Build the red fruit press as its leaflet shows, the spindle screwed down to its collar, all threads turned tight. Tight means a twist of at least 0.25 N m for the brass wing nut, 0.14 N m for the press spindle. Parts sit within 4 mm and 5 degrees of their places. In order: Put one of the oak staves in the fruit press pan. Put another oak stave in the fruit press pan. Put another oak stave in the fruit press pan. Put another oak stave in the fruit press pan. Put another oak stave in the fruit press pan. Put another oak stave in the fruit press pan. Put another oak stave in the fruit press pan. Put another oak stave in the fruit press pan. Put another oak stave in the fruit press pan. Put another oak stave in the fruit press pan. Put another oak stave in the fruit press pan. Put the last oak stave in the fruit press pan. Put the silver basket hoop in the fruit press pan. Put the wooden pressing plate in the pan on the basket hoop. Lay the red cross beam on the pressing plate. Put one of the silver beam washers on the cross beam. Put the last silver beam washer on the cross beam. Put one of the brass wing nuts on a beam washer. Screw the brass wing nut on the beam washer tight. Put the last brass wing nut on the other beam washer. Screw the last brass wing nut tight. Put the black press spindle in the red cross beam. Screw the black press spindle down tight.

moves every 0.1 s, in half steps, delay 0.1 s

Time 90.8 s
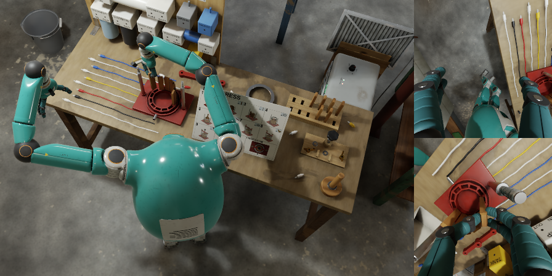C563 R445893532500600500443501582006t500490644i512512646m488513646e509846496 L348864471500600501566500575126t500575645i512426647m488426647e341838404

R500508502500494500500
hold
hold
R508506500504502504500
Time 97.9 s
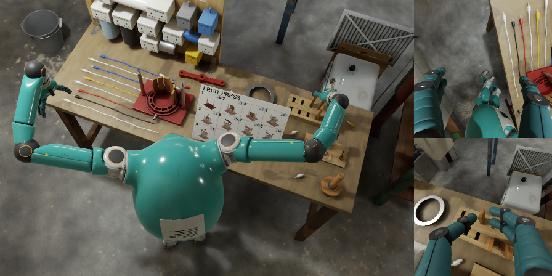C563 R655892504504572569600499495022t500480645i512519646m488519646e609838405 L348864471500600501566499575126t500575645i512426647m488426647e341838404

R594514476512536498500
R588522478510536498500
R568528483508528498500
R538532489506520496500
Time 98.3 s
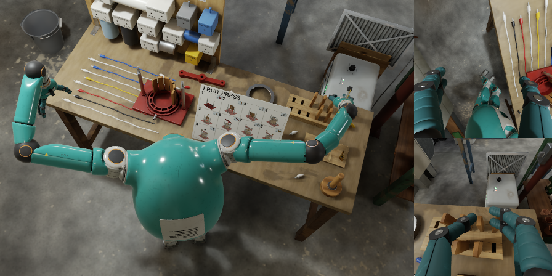C563 R675896499523566571595500469022t500480645i512519646m488519646e610841407 L348864471500600501566499575126t500575645i512426647m488426647e341838404

R516528496504512498500
R504514498
hold
hold
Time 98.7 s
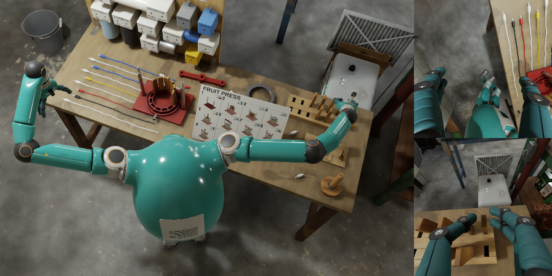C563 R678900498529564571593500462022t500480645i512519646m488519646e610842407 L348864471500600501566499575126t500575645i512426647m488426647e341838404

R502518500
R504534500
R502538500
R500532500
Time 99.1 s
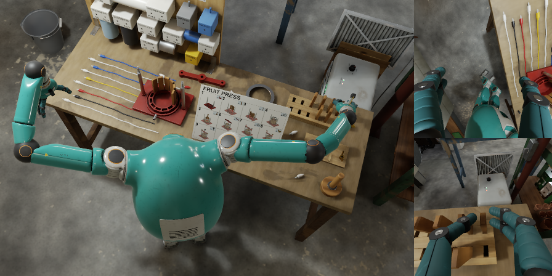C563 R679905498529564571593500462022t500480645i512519646m488519646e611845408 L348864471500600501566499575126t500575645i512426647m488426647e341838404

R500518500
hold
hold
Rt500503500i500496500m500497500
Rt500504500i500495500
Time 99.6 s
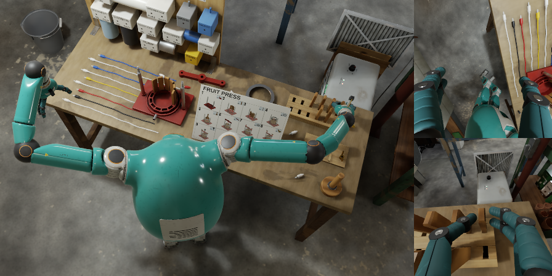C563 R679908498529564571593500462021t500481645i512518646m488519646e612846408 L348864471500600501566499575126t500575645i512426647m488426647e341838404

Rm500496500
Rt500504500i500495500m500496500
Rt500504500i500495500
Ri500495500m500496500
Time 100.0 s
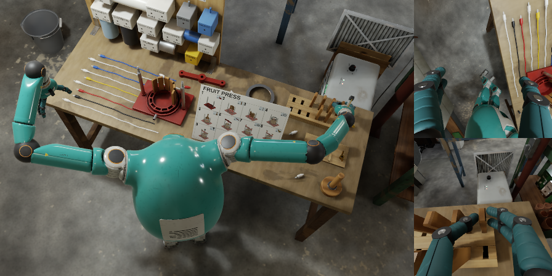C563 R679908498529564571593500462012t500485645i512513647m488515646e612846408 L348864471500600501566499575126t500575645i512426647m488426647e341838404

Rt500499501i500498500m500496501
Rt500499500i500500499
Rt500506498i500495498m500497499
Rt500518492i500487495m500490495
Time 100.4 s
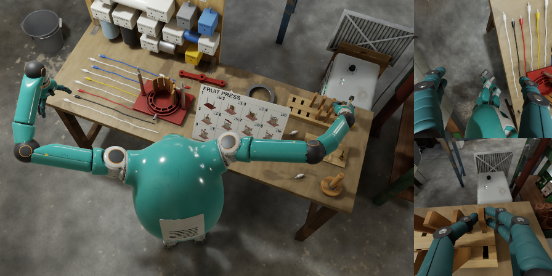C563 R679908498529564571593500462010t500485646i512512646m488512647e612846408 L348864471500600501566499575126t500575645i512426647m488426647e341838404

Rt500527485i500479490m500483490
Rt500528484i500478489m500480489
Ri500477489m500479490
hold
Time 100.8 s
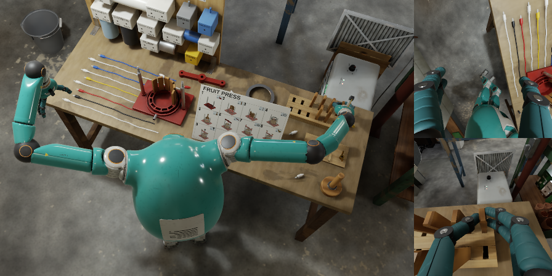C563 R679908498529564571593500462006t500488644i512510646m488511646e612846408 L348864471500600501566500575126t500575645i512426647m488426647e341838404

hold
R500478500
R500456500
R500442508
R502438524e498484512
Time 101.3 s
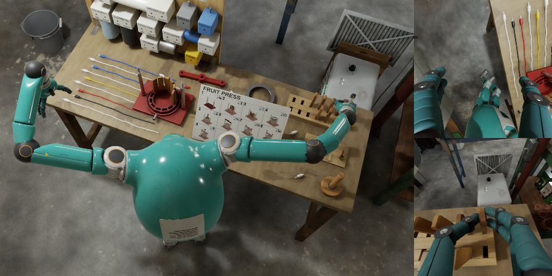C563 R679900499529564571593500462006t500488644i512510646m488511646e611842408 L348864471500600501566500575126t500575645i512426647m488426647e341838404

R505446558498498500500
R506460590496498500500
R498476606494500502500
R488482608494502502500
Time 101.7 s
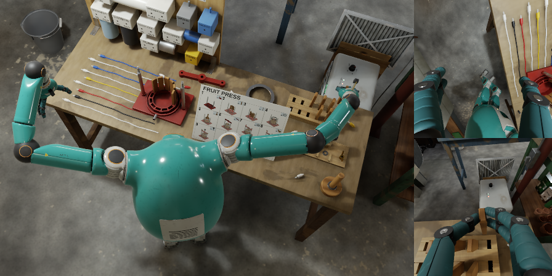C563 R680891513528566570593500463006t500488644i512510646m488511646e611841417 L348864471500600501566500575126t500575645i512426647m488426647e341838404

R476488604494500502500
R462492601492500502500
R444494593490500502500
R428496581488500504500
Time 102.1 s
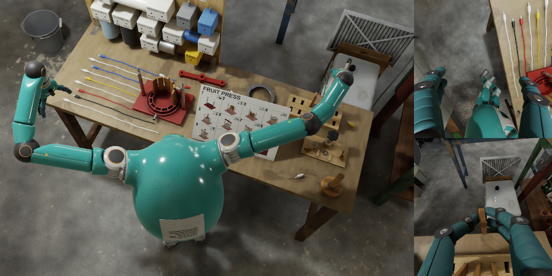C563 R671889538526572565593500463006t500488644i512510646m488511646e610844441 L348864471500600501566500575126t500575645i512426647m488426647e341838404

R415494564488500504500
R405494548488500504500
R397494534488500504500
R392496524486500504500
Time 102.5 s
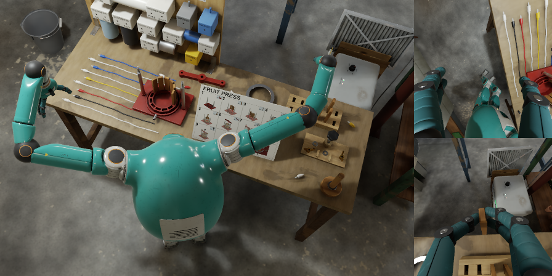C563 R653888549524577559593500463006t500488644i512510646m488511646e609844446 L348864471500600501566500575126t500575645i512426647m488426647e341838404

R392496514486500506500
R390496508486500506500
R392494502486500506500
R390494498486500506500
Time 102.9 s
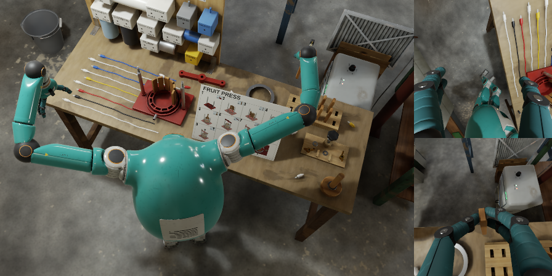C563 R629888551521584551593500462006t500488644i512510646m488511646e608843448 L348864471500600501566500575126t500575645i512426647m488426647e341838404

R392492494488500504500
R392492492488500504500e488490520
R392492490490500504500
R392488486492500504500t500526486m500479489
